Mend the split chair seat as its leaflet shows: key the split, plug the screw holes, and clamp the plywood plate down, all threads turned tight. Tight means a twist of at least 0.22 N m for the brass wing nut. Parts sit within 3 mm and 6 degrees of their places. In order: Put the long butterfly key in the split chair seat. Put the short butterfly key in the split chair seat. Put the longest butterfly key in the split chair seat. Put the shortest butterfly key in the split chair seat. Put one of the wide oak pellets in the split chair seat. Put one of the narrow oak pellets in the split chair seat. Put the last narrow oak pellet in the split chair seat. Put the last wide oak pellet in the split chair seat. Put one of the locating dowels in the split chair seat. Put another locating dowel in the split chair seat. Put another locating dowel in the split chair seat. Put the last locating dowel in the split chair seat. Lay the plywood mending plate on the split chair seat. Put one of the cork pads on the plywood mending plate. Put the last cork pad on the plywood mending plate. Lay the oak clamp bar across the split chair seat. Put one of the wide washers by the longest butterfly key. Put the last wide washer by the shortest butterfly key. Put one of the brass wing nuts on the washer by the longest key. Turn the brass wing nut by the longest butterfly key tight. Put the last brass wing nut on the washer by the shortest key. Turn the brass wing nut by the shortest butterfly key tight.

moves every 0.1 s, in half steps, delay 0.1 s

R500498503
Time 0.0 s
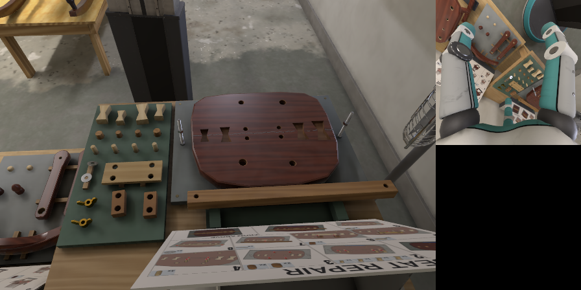C553 R367561387500600500599500490158t500410647i585472647m553573647r447573647l415472647e413443459

B501504502
B504515509
B507530517
B510543524
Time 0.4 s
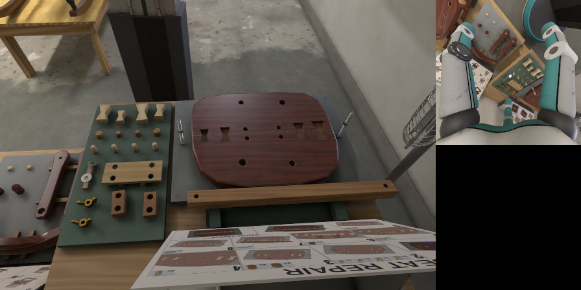C553 R371561385501600500600499492158t500410647i585472647m553573647r447573647l415472647e416443458

B512552529
B513556531
B513555531
B511549528
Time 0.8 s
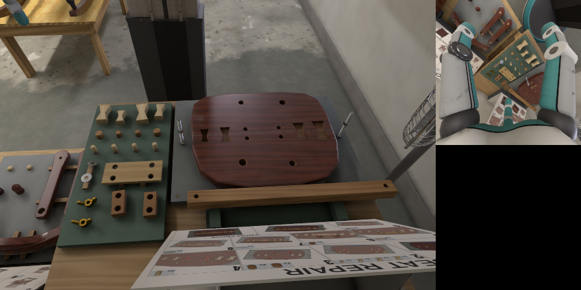C553 R405561373500600500600500500158t500410647i585472647m553573647r447573647l415472647e439443451

B509540523
B506527515
B503512507
hold
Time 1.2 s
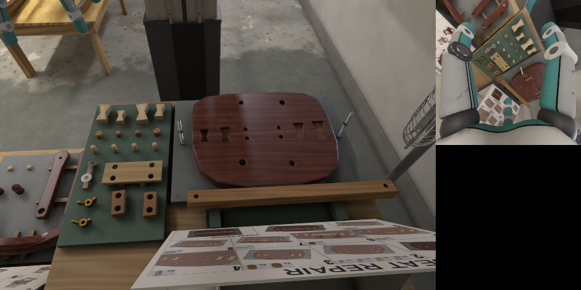C553 R428561367499600500600501506158t500410647i585472647m553573647r447573647l415472647e460443446

hold
hold
hold
hold
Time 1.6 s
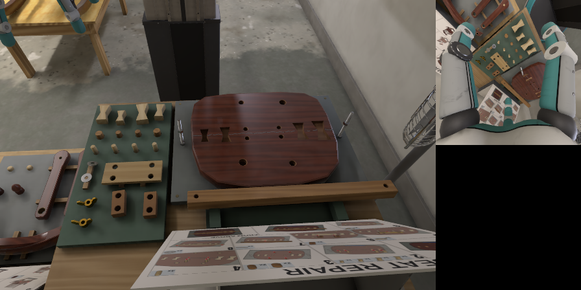C553 R426561367500600500600500506158t500410647i585472647m553573647r447573647l415472647e460443445

hold
hold
hold
Ri501500499l499500499
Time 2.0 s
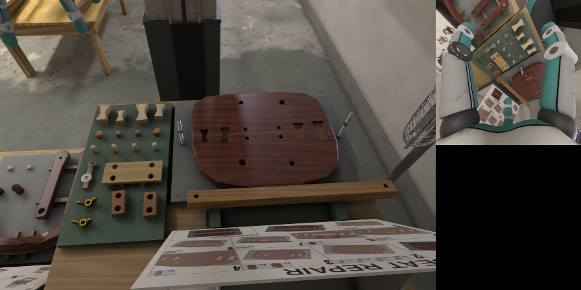C553 R427561367500600500600500506158t500410647i585472647m553573647r447573647l415472647e460443445

Ri508498496l492498496
Ri516495491l484495491
Ri523492486l477492486
hold
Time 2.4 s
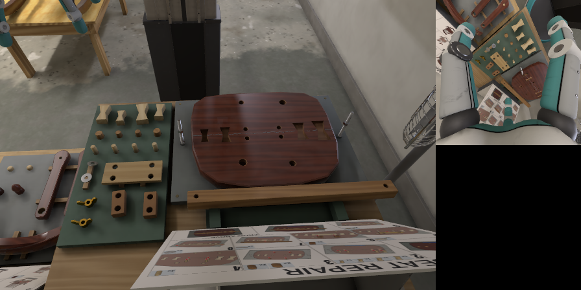C553 R427561367500600500600500506158t500410647i597469641m553573647r447573647l403469641e460443445

Ri512496491l488496491
hold
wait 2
R498512507t500503500m498498500r502498500
R497528512t500507500m496495500r504495500
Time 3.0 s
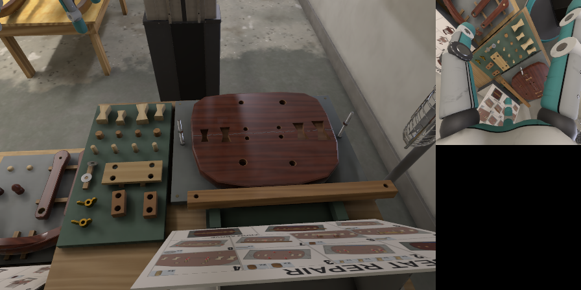C553 R427561367500600500600500506158t500410647i611464631m553573647r447573647l389464631e460443445

R496538515t500509500m495493500r505493500
R496540515t500510500m494492500r506492500
R495542516t500509500m494492500r506492500
R495542516t500507500m494491500r506491500
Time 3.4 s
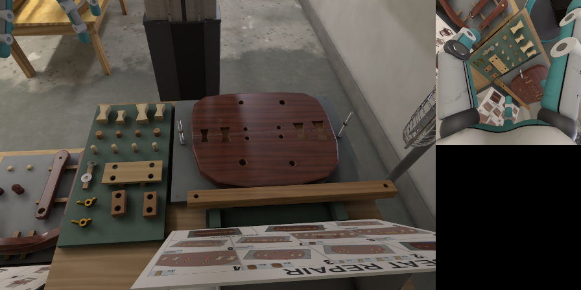C553 R426569369500600500600500506143t500420647i611464631m547565647r453565647l389464631e459444443

R495542516t500505500m494491500r506491500
R496540515t500505500m494491500r506491500
R496540515t500506500m494491500r506491500
R496542515t500507500m493491500r507491500
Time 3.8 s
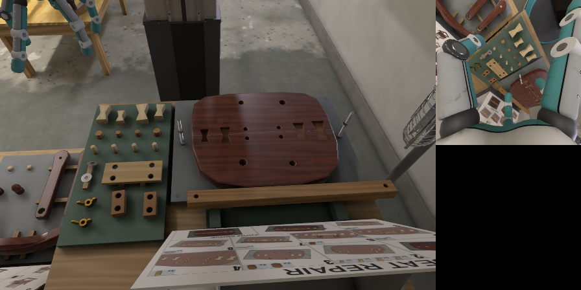C553 R425578372500600500600500506120t500429647i611464631m539554647r461554647l389464631e456446439

R495542516t500508500m493491500r507491500
R495542516t500508500m493491500r507491500
R496542515t500508500m493491500r507491500
R496542515t500508500m493491500r507491500
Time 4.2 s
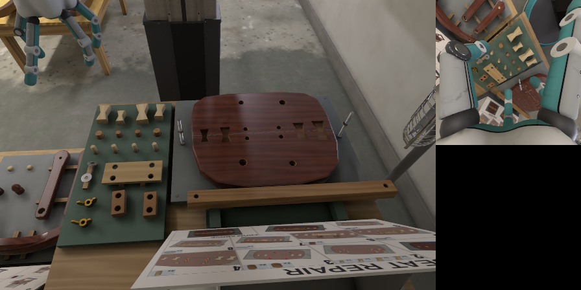C553 R424587375500600500600500506096t500439647i611464631m531543647r469543647l389464631e454448435

R496540515t500509500m493491500r507491500
R496540515t500509500m493490500r507490500
R496542515t500510500m493490500r507490500
R496542515t500511499m493490499r507490499
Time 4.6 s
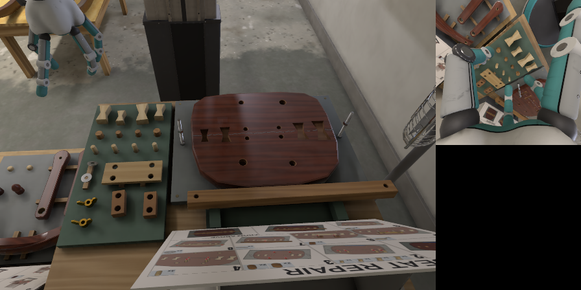C553 R423597378500600500600500506070t500450647i611464631m523532647r477532647l389464631e450451430

R498542514t500511499m494491499r506491499
R497542512t500511500m497495500r503495500
R495542514t500511500m497496500r503496500
R495542514t500511500m497496500r503496500
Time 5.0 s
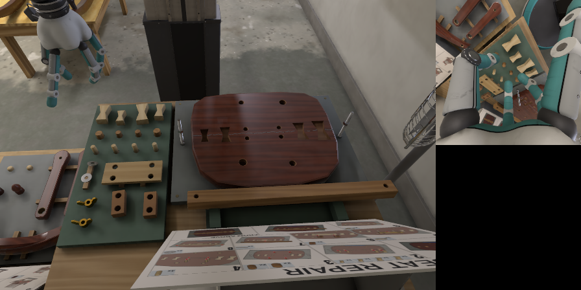C553 R423606380500600500600500506044t500463646i611464631m516522647r484522647l389464631e446455425

R497542512t500511500
R498542511t500503498m497496498r503496498
R498542511t500512494i499500501m492489494r508489494l501500501
R497542512t500502500i502500498m500500501r500500501l498500498
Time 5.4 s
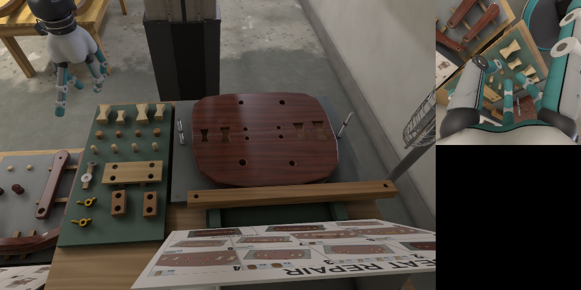C553 R422616383500600500600500506029t500476646i611464631m513518646r487518646l389464631e442461419

R498542511t500506498i501500499m498497498r502497498l499500499
R497544510t500513494i498501502m494491494r506491494l502501502
R498544507t500497503i503499497m503504502r497504502l497499497
R499542506
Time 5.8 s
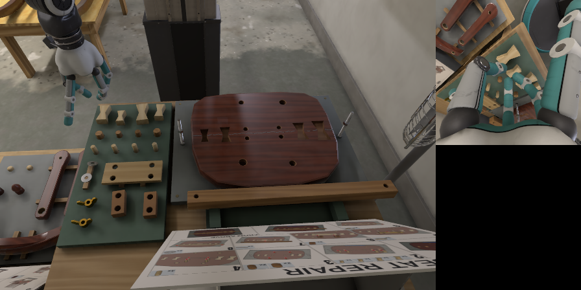C553 R421626384500600500600500506012t500485642i610465632m508511643r492511643l390465632e438467414

R501534504t500491505
R501526504t500497501
R500514503
hold
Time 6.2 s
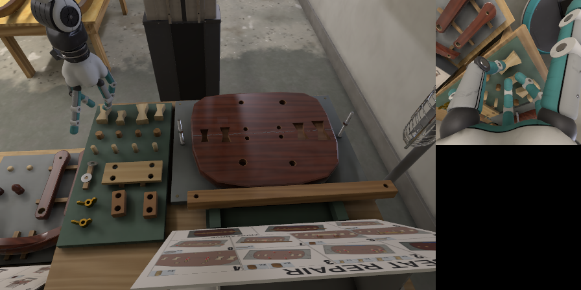C553 R421634385500600500600500506027t500478647i611464631m513517647r487517647l389464631e435473410

hold
hold
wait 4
R501506502
R501516502
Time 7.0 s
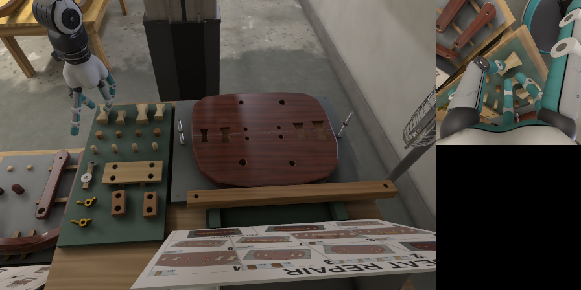C553 R421635385500600500600500506028t500478647i611464631m513518647r487518647l389464631e435474409

R501524502
R501526502
R501522502
R501514502
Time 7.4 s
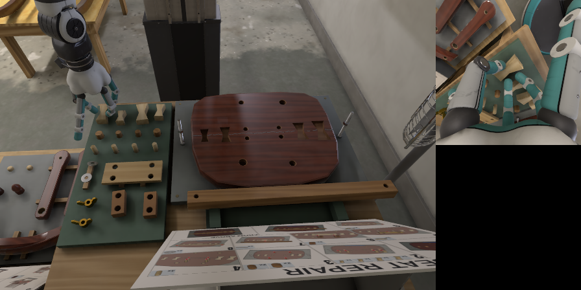C553 R421640385500600500600500506028t500478647i611464631m513518647r487518647l389464631e434478407

hold
R500500503
hold
hold
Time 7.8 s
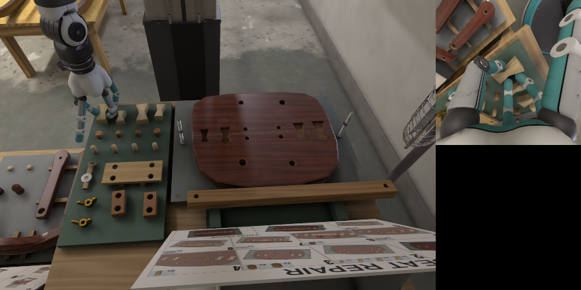C553 R421641385500600500600500506028t500478647i611464631m513518647r487518647l389464631e433480406

Rt500502500i502499498m499498500r501499500l498499498
Rt500505500m497496500r503496500
Rt500505500
Rt500505500m496496500r503496500
Rt500501500m496495500r504495500
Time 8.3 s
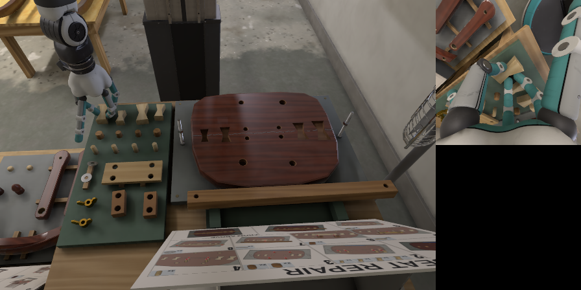C553 R421641385500600500600500506020t500482647i612463630m511515647r489515647l388463630e433480406

Rt500503498m499497498r502498498
Rt500507496i498501501m498495496r503495496l502501501
Rt500512494i495502505m497493495r503493495l505502505
Rt500512493i493502506m497492495l507502506
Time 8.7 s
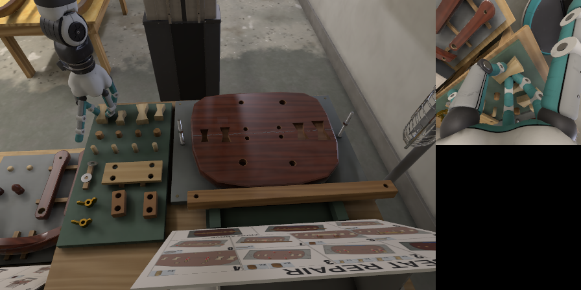C553 R421641385500600500600500506016t500483647i610464632m509513646r492513646l390464632e433480406

Rt500511494i493502505l507502505
Ri494502504r502493497l506502504
Ri494502504l506502504
R501496502i494502504r501492497l506502504
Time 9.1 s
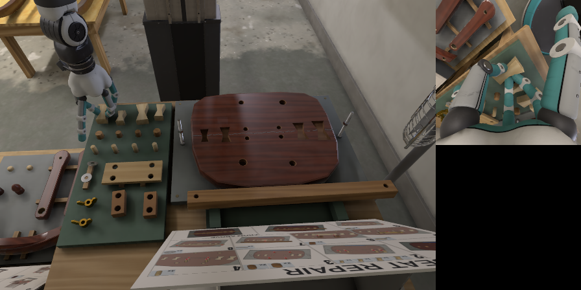C553 R421641385500600500600500506015t500484646i602467638m508513646r492513646l398467638e433480406

R501482502i493502504m499491496l507502504
R504464502i494502504l506502504
R513446500i495502503l505502503
R527434500
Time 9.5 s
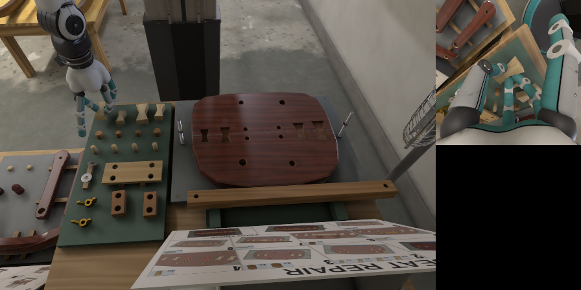C553 R422636385500600500600500506014t500484646i595469643m508513646r492512646l405469643e434476407

R552434494
R579442489
R604454486i498500500m500491496r500492496l502500500
R618464485
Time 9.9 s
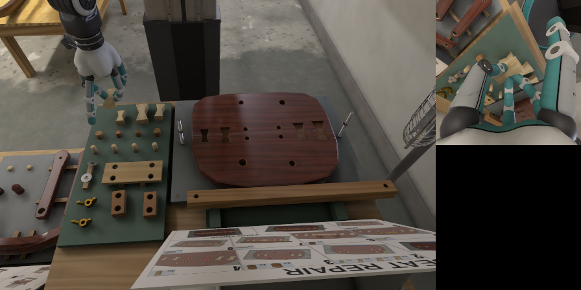C553 R435623383499600500600501506014t500484646i592470644m508513646r492512646l408470644e445465413

R623476484i498501501l502501501
R624486483
R627492483
R626496482m501491497r499492497
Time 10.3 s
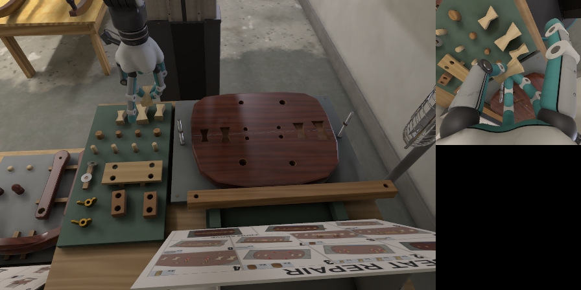C553 R462619379499600500600501506014t500484646i590471645m508513645r492512645l410471645e463460413

R626498482
R627500483
R626498482
R624500483
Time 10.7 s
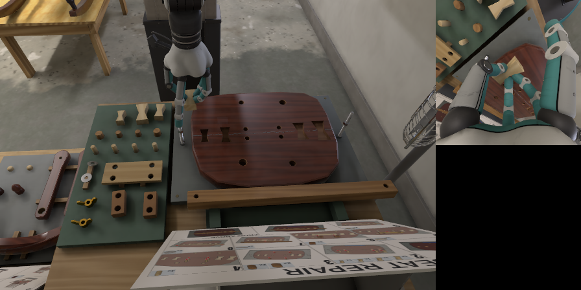C553 R490619375499600500600501506014t500484646i590471645m509512646r492512645l411471645e480461412

R626500482m501491497r498492498
R626500482
R626502482
R623506481
